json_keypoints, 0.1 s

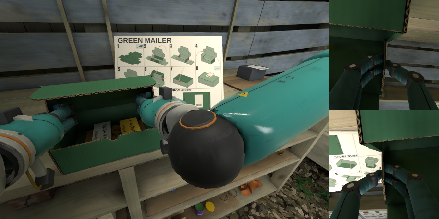R 499 -107 907, 97 -3 -22, 4 100 3, 0, tips 0 -9 145, 12 6 146, -12 6 147. L 498 108 907, 97 3 -23, -4 100 -4, 0, tips 0 7 145, 12 -7 146, -12 -8 146. Base. Head -20 30. Camera 192 -31 1059, 81 -30 -50, -34 -94 0
{"right": {"points": [382.1, -103.9, 933.2, 498.7, -117.2, 906.3, 499.4, -97.3, 906.9], "thumb": [0.0, -8.9, 144.8], "index": [11.5, 5.8, 146.0], "middle": [-11.5, 5.9, 146.5]}, "left": {"points": [381.6, 104.4, 934.8, 498.0, 117.8, 907.0, 498.8, 97.8, 907.8], "thumb": [0.0, 7.1, 145.5], "index": [11.5, -7.1, 146.2], "middle": [-11.5, -7.8, 145.9]}, "base": [0.0, 0.0, 0.000], "head": [-0.349, 0.526]}

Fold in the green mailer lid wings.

{"right": {"points": [384.0, -104.0, 932.4, 500.5, -117.8, 905.3, 501.3, -97.8, 905.8], "thumb": [0.0, 7.0, 136.8], "index": [11.5, -3.4, 141.9], "middle": [-11.5, -6.1, 140.9]}, "left": {"points": [383.5, 104.4, 933.9, 499.8, 118.2, 906.1, 500.7, 98.2, 906.8], "thumb": [0.0, 8.1, 145.5], "index": [11.5, -6.1, 146.2], "middle": [-11.5, -6.8, 145.9]}}
